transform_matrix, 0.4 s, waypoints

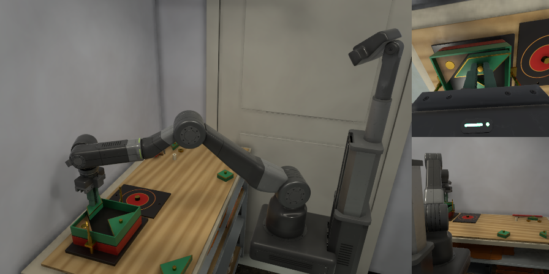R 739 234 142, 0 0 -100, -3 -100 0, 11. Base. Camera 19 1073 896, 29 -85 -43, -95 -32 0
matrix: 0.999 -0.032 0.002 0.739 -0.032 -0.999 0.002 0.234 0.002 -0.002 -1.000 0.142; gripper: 0.011
base: 0.000 0.000 0.000

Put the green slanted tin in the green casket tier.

matrix: 0.999 -0.032 0.001 0.738 -0.032 -0.999 0.002 0.234 0.001 -0.002 -1.000 0.131; gripper: 0.000
